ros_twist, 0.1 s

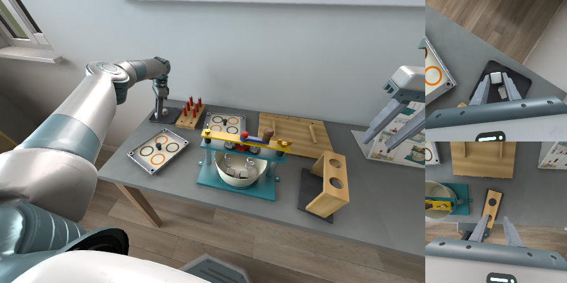R 530 -269 282, 0 0 -100, 0 -100 0, 42. L 711 570 31, -21 20 -96, 68 73 0, 37. Base. Head 20 46. Camera 132 28 562, 65 24 -72, 34 -94 0

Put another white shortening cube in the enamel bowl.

right_twist: {linear: {x: 0.000, y: 0.000, z: 0.000}, angular: {x: 0.00, y: 0.00, z: 0.00}}
right_gripper: {position: 0.042}
left_twist: {linear: {x: 0.000, y: 0.000, z: 0.000}, angular: {x: 0.00, y: 0.00, z: 0.00}}
left_gripper: {position: 0.034}
cmd_vel: {linear: {x: 0.000, y: 0.000}, angular: {z: 0.00}}
head: {pan: 0.00, tilt: 0.00}
